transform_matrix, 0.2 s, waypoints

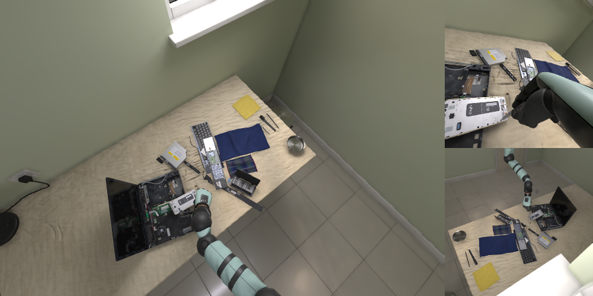R 398 9 861, 11 22 -97, 70 -71 -8, 0, tips 16 39 124, 21 54 125, 5 50 123, -12 43 55, -28 40 51. Base. Camera 246 -34 1777, 31 -22 -93, -59 -81 0
matrix: 0.707 0.698 0.112 0.398 0.666 -0.711 0.225 0.009 0.237 -0.084 -0.968 0.861; gripper: 0.000; thumb: 0.016 0.039 0.124; index: 0.021 0.054 0.125; middle: 0.005 0.050 0.123; ring: -0.012 0.043 0.055; little: -0.028 0.040 0.051
base: 0.000 0.000 0.000

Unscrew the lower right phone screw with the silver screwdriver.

matrix: 0.566 0.815 0.122 0.397 0.782 -0.578 0.235 0.009 0.262 -0.038 -0.964 0.860; thumb: 0.017 0.053 0.118; index: 0.020 0.042 0.121; middle: 0.005 0.048 0.122; ring: -0.012 0.042 0.056; little: -0.027 0.039 0.051
